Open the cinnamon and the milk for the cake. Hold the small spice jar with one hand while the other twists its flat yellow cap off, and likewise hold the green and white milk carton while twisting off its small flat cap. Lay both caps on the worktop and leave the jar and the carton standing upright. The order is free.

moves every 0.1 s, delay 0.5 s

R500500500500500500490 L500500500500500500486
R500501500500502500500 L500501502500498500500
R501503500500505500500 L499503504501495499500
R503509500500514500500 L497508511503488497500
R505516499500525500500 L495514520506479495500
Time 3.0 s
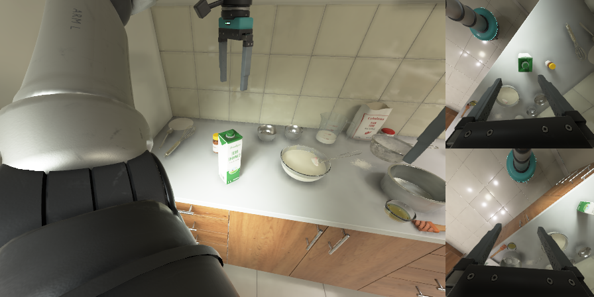C539 R579545289500600500442500581080e588496223 L508539369500600499442501582080e458495327

R507522499500535500500 L493520529508470492500
R509526499500544500500 L491525536508462488500
R508529499500548500500e503503497 L490528539508458485500
R507530500500549500500e502502498 L489530540508456484500
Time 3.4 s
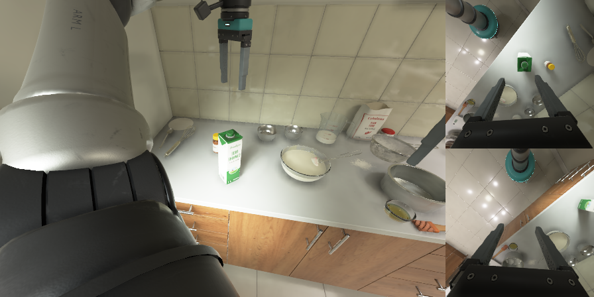C539 R579546289500600500447500585070e588496223 L508540370501600500438500578066e457495327

R506530500501550500500 L489532539506457482500
R505531500501550500500 L489533537505458479500
R503529501500547500500 L490531533504462478500
R500526502500542500500 L493529528502467479500e498576502
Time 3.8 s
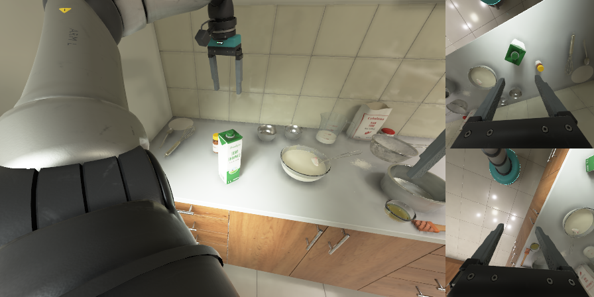C539 R582556288500600499500501600070e589498221 L505550383511598514409505541066e451501328

R499525502500540500500 L494530526501468479500
R497526503500543500500 L489534525500466477500
R493528504500547500500e494502511 L488538524499464472500
R489527505501549500500e492500513 L487541522498465469500
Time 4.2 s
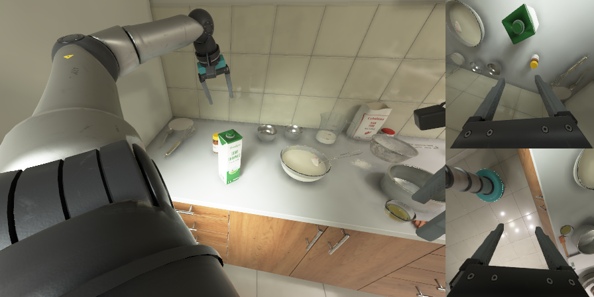C539 R585569288500600500567500574070e591500221 L500563399523591533407531481066e443518329

R486526506501550500500e491499514 L488543519497466468500
R483523507500549500500 L490542513496468466500
R479520508500550500500 L491544506495470464500
R476516509500550500500 L491544500494473463500
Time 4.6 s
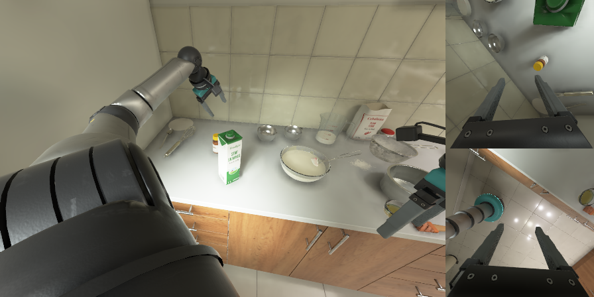C539 R583581289500600499598500520070e590503224 L496577410533581548442558442066e443548328

R474513509501550500500 L491543494494474462500
R473510509501549500500 L493541488493476461500e520536464
R472508509500548500500 L495539483492479461500
R475505509500543500500e485500515 L495533483493483466500
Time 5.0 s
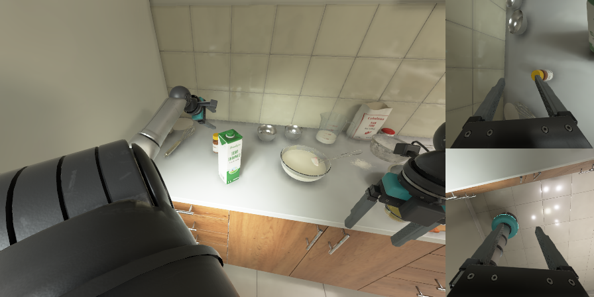C539 R576592292500600500581500441070e585502233 L491597418543563565518564425066e448576316

R479503507500535500500e495506508 L496526484494488472500
R487502504500524501500e499506504 L498516489496492481500
R492501502500513501500e500504502 L500508494498496490500
R497500501500505500500e501502500 L500503498
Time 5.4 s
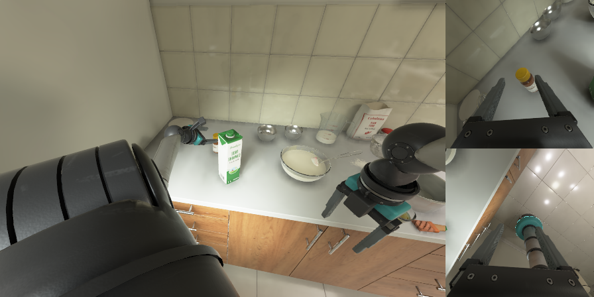C539 R566597296500600500529500404070e578500239 L488613414549546574567534435066e455589304

L500501499500500499500
hold
hold
hold
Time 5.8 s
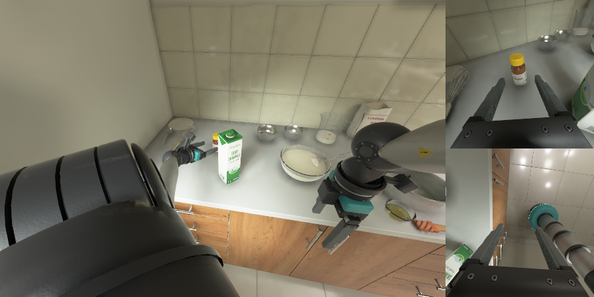C539 R558598298500600500484500401070e574501244 L486623408550533580584501446066e462596294

L501501502
L503503505
L506506511
L509509517
L512513522
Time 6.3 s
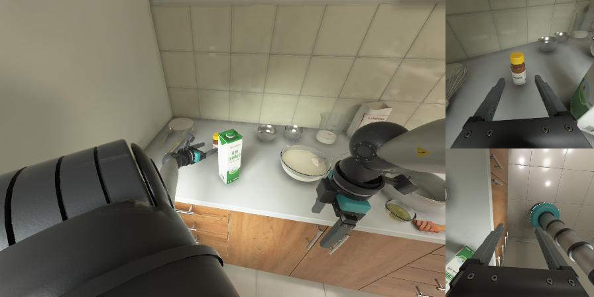C539 R558598298500600500482500402070e574501244 L486623408551532580584500446066e463597293

L514515525
L514514525
L513512523
L511508519
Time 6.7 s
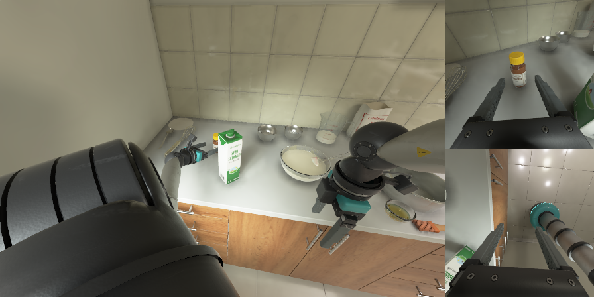C539 R557598298500600500482500402070e574501244 L488625411551532580584500446066e464596296

L509505513
L505502508
L503501504
hold
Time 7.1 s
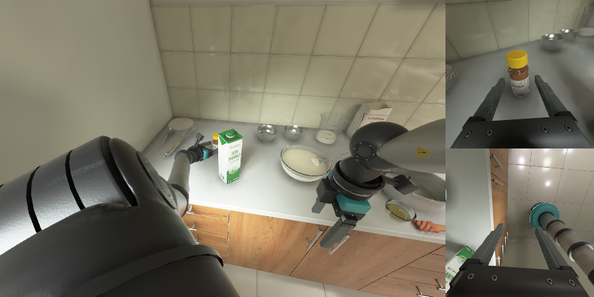C539 R557598298500600500482500402070e574501244 L494631422551532580584500446066e470590309

hold
L500500500
hold
hold
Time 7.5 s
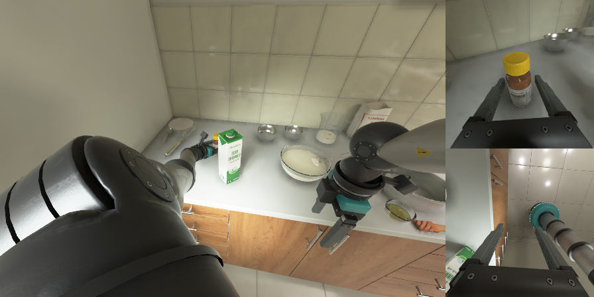C539 R558598298500600500482500402070e574501244 L497632427551532580584500446066e473579321

L500500501500500500460
L501500501500500500460
L501500501500500500460
L500500500500500501460
L499499501500500500460
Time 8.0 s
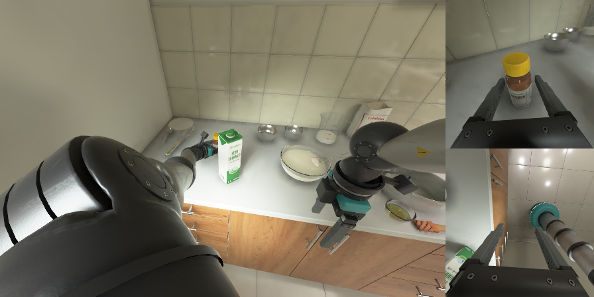C539 R558598298500600500482500402070e574501244 L497633427551532580584500446066e473578322

L500500500500500500490
L500500500500500500490
L500500500500500500490
hold
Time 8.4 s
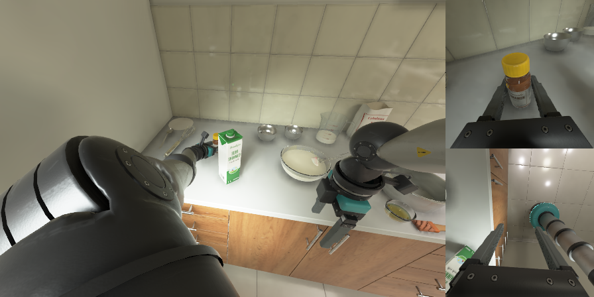C539 R557598298500600500482500402070e574501244 L498633427551533580584500447042e473577323

hold
hold
hold
L499496500
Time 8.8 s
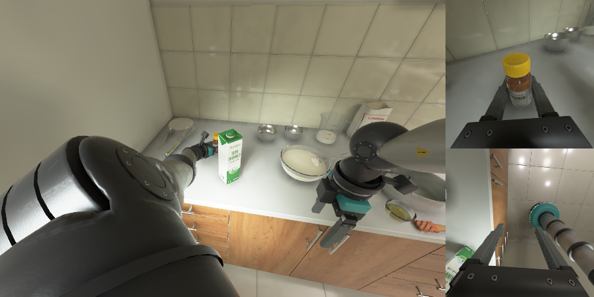C539 R557598298500600500482500402070e574501244 L498633427551533580584500446042e473577323

L500491500
L500486500
L500481500
L500483500
L500488500
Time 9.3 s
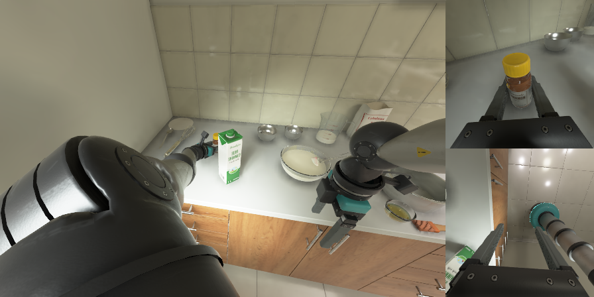C539 R558598298500600500482500402070e574501244 L497632428550533580585500447042e473578322

L501494500
hold
hold
hold
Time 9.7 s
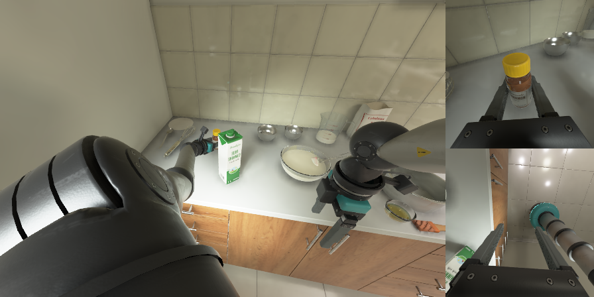C539 R558598298500600500482500402070e574501244 L497626428551533580584500446042e473583317

L498500496500501500500
L496500492500502500500
L491500482500506500500
L487500472500510500500
L485501462500513500500
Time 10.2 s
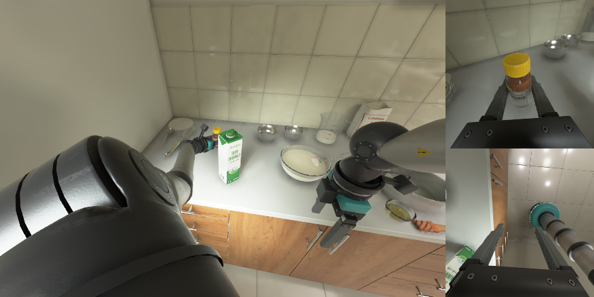C539 R557598298500600500482500402070e574501244 L498624428551533580584500446042e472585315

L485502455500514500500
L486502451500515500500
L490501449500516499500
L494501448500517499500
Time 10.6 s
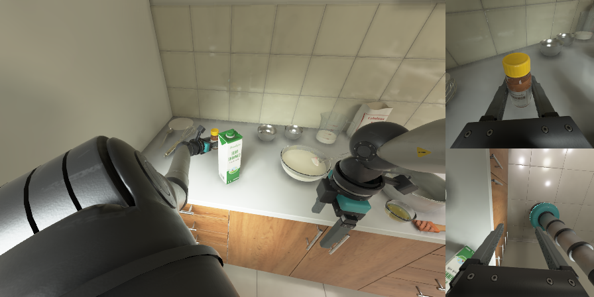C539 R557598298500600500482500402070e574501244 L495624422555533577581500441042e469587312

L498501448500516499500
L503501448500516500500
L509501447500516500500
L514501447500517499500
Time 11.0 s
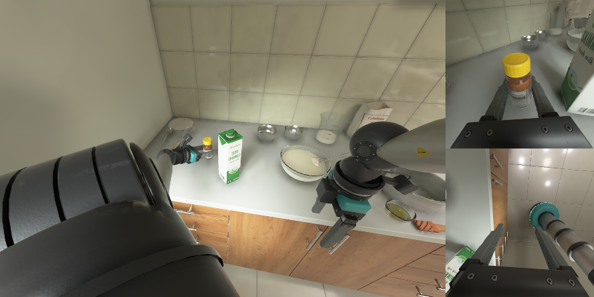C539 R558598298500600500482500402070e574501244 L489625402570533563567500426042e459592301

L517501448500517499500
L521500450500516499500
L525500451500516500500
L527500453500516500500
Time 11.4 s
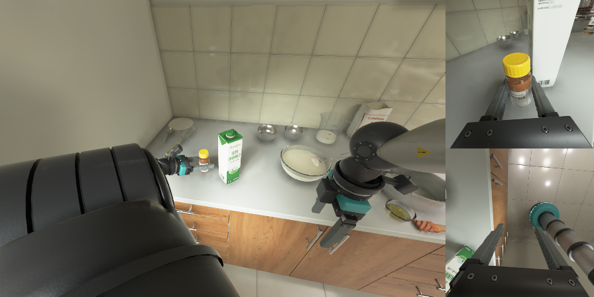C539 R558598298500600500482500402070e574501244 L488625380582534546548500412042e452595289

L529500455500516499500
L531500457500516499500
L533500459500516500500
L535500460500516500500
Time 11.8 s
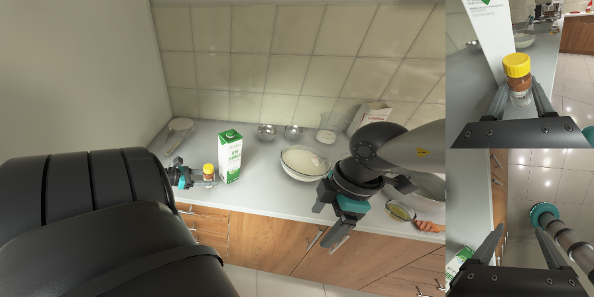C539 R558598298500600500482500402070e574501244 L496625358591533525526500404042e449597278

L535499461499516500500
L536499463500516500500
L537499465500515500500
L538499466500515500500
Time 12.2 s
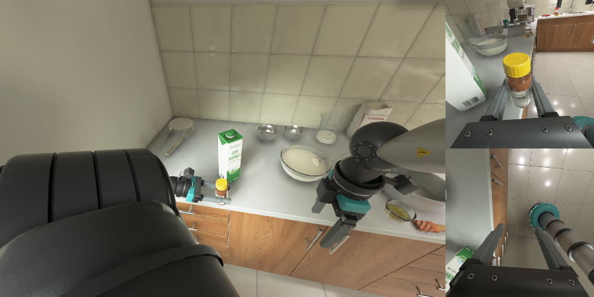C539 R558598298500600500482500402070e574501244 L510626339594533503503501400042e450598271

L540499466500516500500
L539499468500516500500
L539499469500515500500
L539499470500515500500
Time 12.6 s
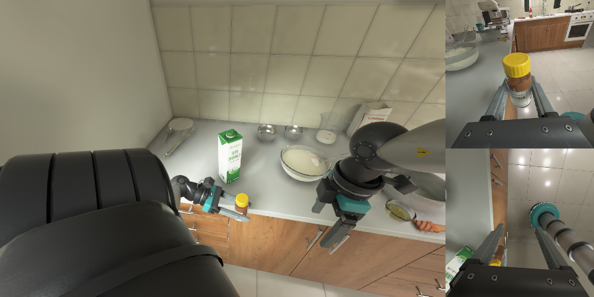C539 R558598298500600500482500402070e574501244 L525625322592533481479501402042e452599269

L538499471500515500500
L534499475500513500500
L529499480500511500500
L519499487500507500500
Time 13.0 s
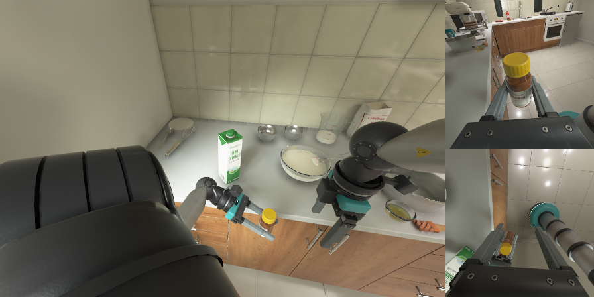C539 R558598298500600500482500402070e574501244 L543625308585533459457501410042e459601272

L510500493500503500500
L503500497500501500500
hold
hold
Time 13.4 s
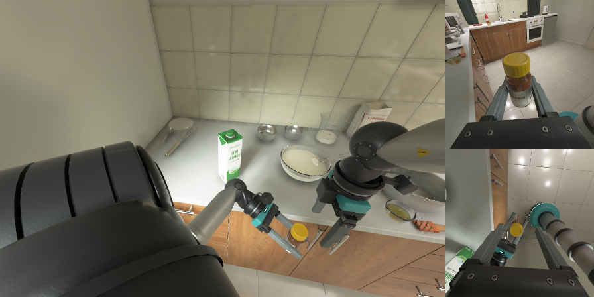C539 R557598298500600500482500402070e574501244 L559625296575532442439500421042e470602278

R499501500500501500491
R499503500500502500500 L500499500
R498508500500503500500
R497513501500505500500e502510504
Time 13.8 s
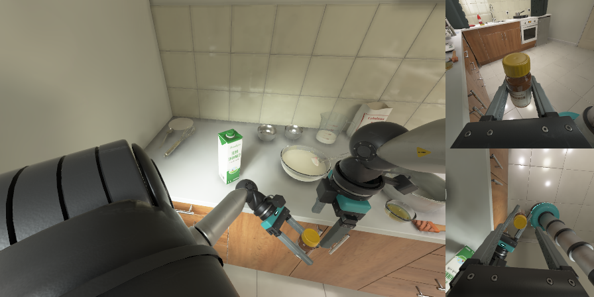C539 R558598298500600500482500402070e574501244 L563625293572533439435500424042e475602280

R497516501500506500500e505515504
R497517501500506500500e506517503
R498517500501504500500e506517502 L500500500
R499515500501502500500e503513503
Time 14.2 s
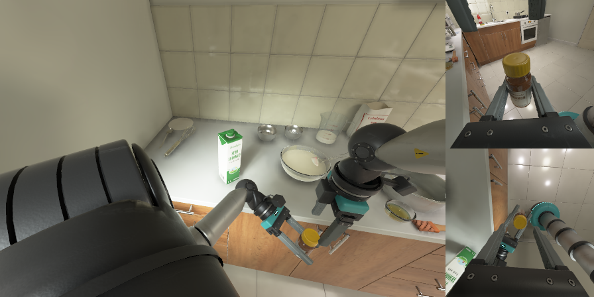C539 R557599298500600500480500402061e574501244 L563625293572533439435500424042e475602280

R500512500500501500500e501508502
R500509500
R500505500
R500502500
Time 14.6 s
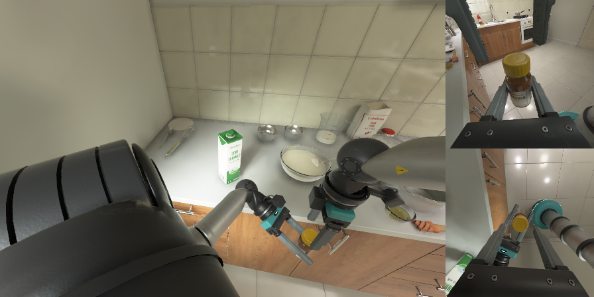C539 R556606298500600500472500404061e576507246 L563625293572533439435501424042e475602280

R500501500
hold
hold
R501501499500500500460
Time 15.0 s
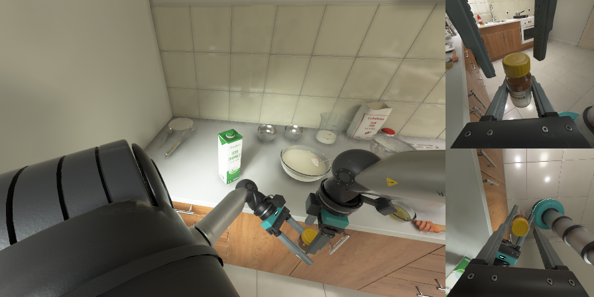C539 R556611298500600500471500404061e576512247 L563625293572533439435501424042e475602280

R502502498500500500460
R502501498500500500460
R501500500500500500460
R501500500500500500460
R500500500500500500490
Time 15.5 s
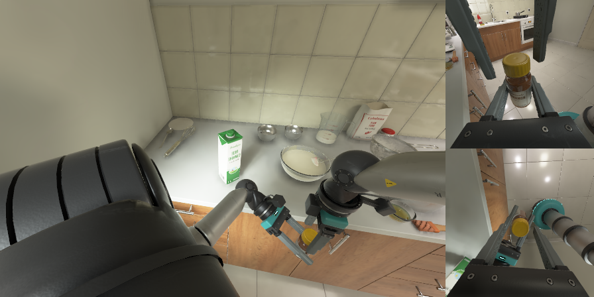C539 R556611298500600500471500404061e576512247 L563625293572533439435500424042e475602280

R500500500500500499490
R500500500500500499490
R500500500500500500500
L500500500500500501500
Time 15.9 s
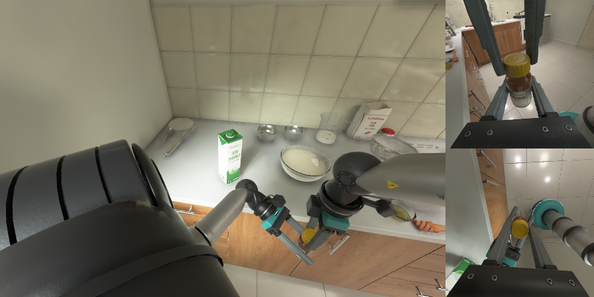C539 R556612298500600500471500404038e577512247 L563625293572533439435500424042e475602280

hold
hold
R500500500500492499500
R500500500500482499500
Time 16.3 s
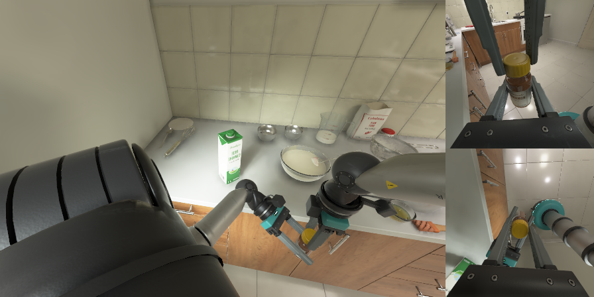C539 R556612298500600500471500404038e577512247 L563625293572532439435501424042e475602280

R500500499500472500500
R500500500500465500500 L500500500500503501500
R500500500500456499500 L500500500
R500500500500450499500
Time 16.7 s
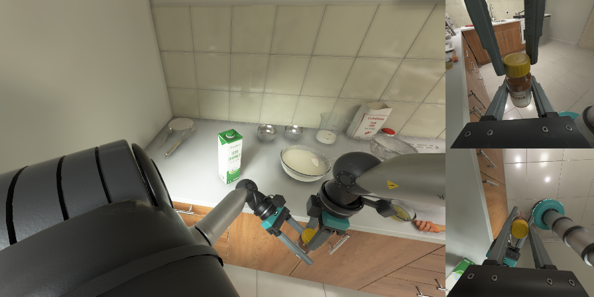C539 R556612298500600500472500404038e577512247 L563625293572533439435500424042e475602280

R500500499500447499500
R500499499500447500500
R500500500500447500500
R500500500500447499500
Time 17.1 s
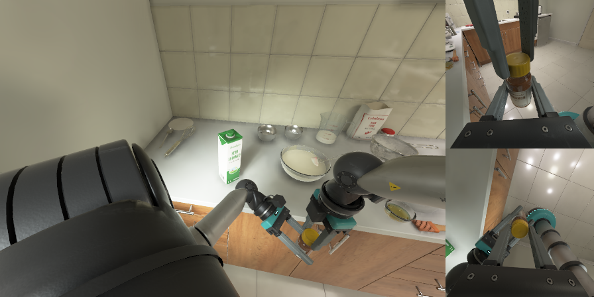C539 R556612298500600500515500401038e578514246 L563625294572533439435500424042e475602280

R500500500500446499500
R500499500500447499500
R500500500500447499500
R500500500500447500500e501504500
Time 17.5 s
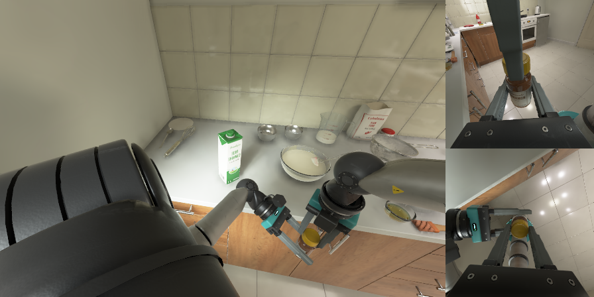C539 R556611298500600500580501440038e581518244 L563625293571533438434501425042e475602280

R500500499500448500500
R499499499500447499500
R499499500500447499500
R499500500499446499500
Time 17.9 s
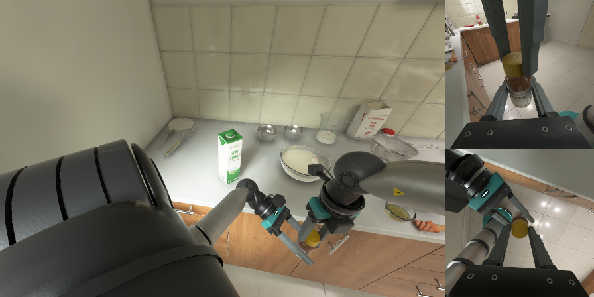C539 R556611298500600500599500515038e583521243 L563625293571533438434501424042e475602280

R500500500499447500500
R500499499500447500500 L500500500
R500499499500447500500e500499500
R499500499500447499500
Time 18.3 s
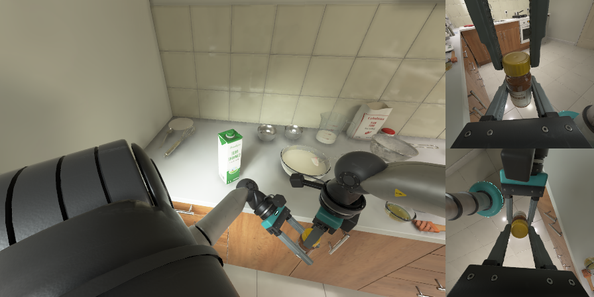C539 R556611298500600500559500581038e584523242 L563625293571533438434501425042e475602280

R499500500500446499500
R500500500499447499500
R500499499499447500500
R500499499500446500500
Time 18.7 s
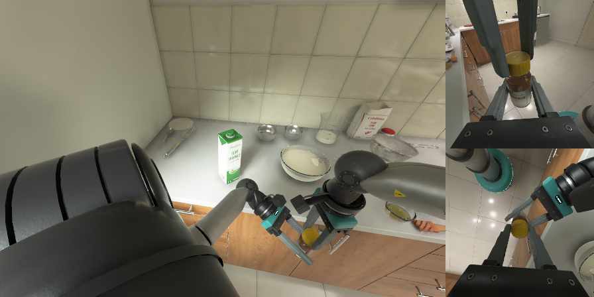C539 R556611298499600500484500599038e585525242 L563625293571533438434501425042e475602280

R500499499500447499500
R500499499499451499500
R500497500499469500500
R500494500500488500500
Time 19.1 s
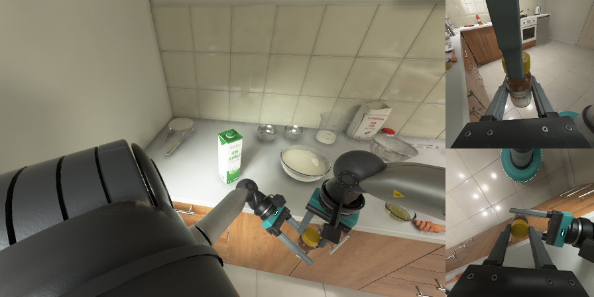C539 R556611298500600500419500558038e585526242 L563625293571533438434501424042e475602280

R500490500
R500489500
R500490500
R500492500
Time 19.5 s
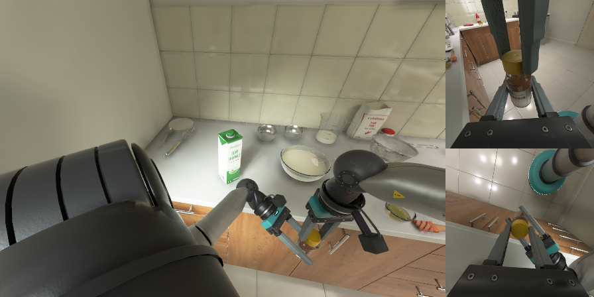C539 R556610298500600500401500489038e585527241 L563625293571533438434500425042e475602280

R500495500
L500500500500499499500
hold
hold
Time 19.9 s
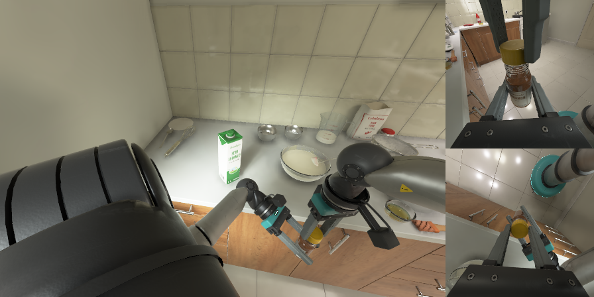C539 R556606298500600500401500484038e586525241 L563625293571533438434500424042e475602281

R502500503501506500500
R504501507502513500500
R508502513504523501500
R511503518505533502500e498499502 L498499501
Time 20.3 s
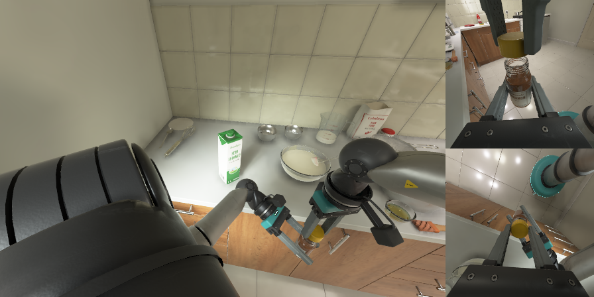C539 R556605298500600500401500484038e586524240 L563625294572533439435500424042e475602280

R514504522507541503500e498501503 L494499504500498500500
R515504525508545503500 L488500508500495500500e492500493
R514506525508546504500 L480501514500492500500e486501490
R514507524508547506500 L474501518500490500500
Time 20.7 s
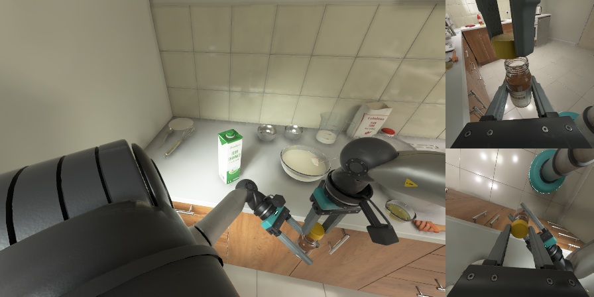C539 R558605300500600502400500498038e586524241 L563625294572533439435501424042e475602280

R515508524508547507500 L469500523500488500500
R515509524508546508500 L465500526500487500500
R514511523508546510500 L464500527500487500500
R514512523508546511500 L465500528500487500500
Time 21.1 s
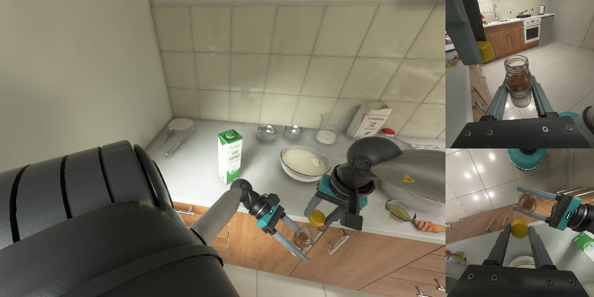C539 R564607310500599512418494556038e585526242 L559625296575533442439500421042e473602279

R513514522509546512500 L465501529499486500500
R512516521509545513500 L466501529500486499500
R512518520509544515500 L466500530500486499500
R511518519509543516500 L467500531500487500500
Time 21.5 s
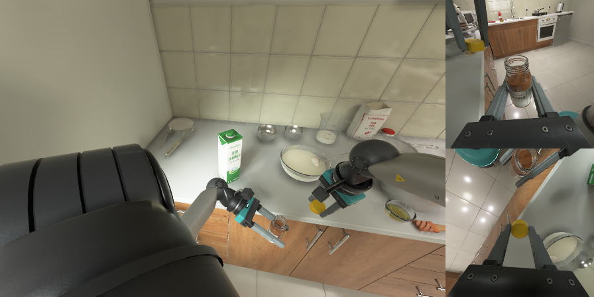C539 R570610320501597522474479594038e583530244 L545625306584533457454500411042e463602274

R510520517508544517500 L467500532500486500500
R509522515508543518500 L468500533500486500500e495498499
R508523513509542518500 L468501534500486500500
R507523511508538517500 L470500535500486500500
